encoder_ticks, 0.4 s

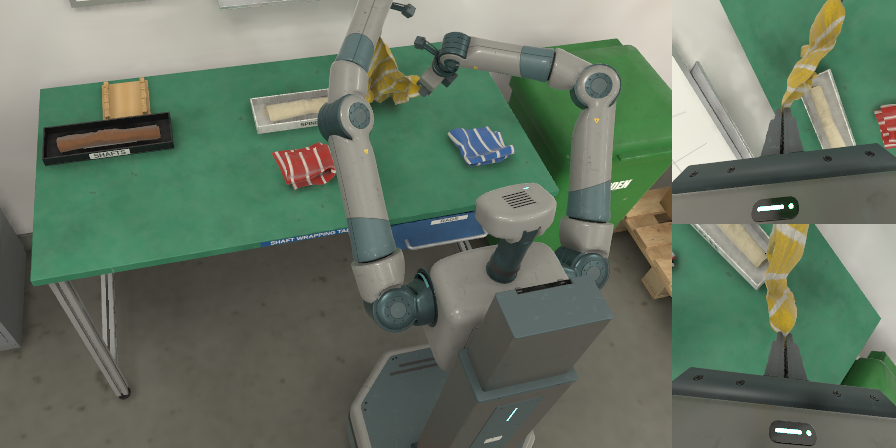R joints 137 14 -115 85 -69 73 27, 685 -37 1027, 46 0 -89, 53 -80 28, 2. L joints 134 10 -116 44 -58 80 -77, 802 111 1150, 51 -11 -86, -81 27 -52, 2. Torso joints 443. Base. Camera -574 588 2195, 58 -18 -80, -24 -97 5
3606,2209,742,3019,1265,2876,2353,2,3568,2158,725,2553,1385,2956,1177,2,443,0,0,2048

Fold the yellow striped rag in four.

3635,2236,784,2964,1305,2964,2090,0,3630,2184,716,2619,1397,3007,1262,0,444,0,0,2048
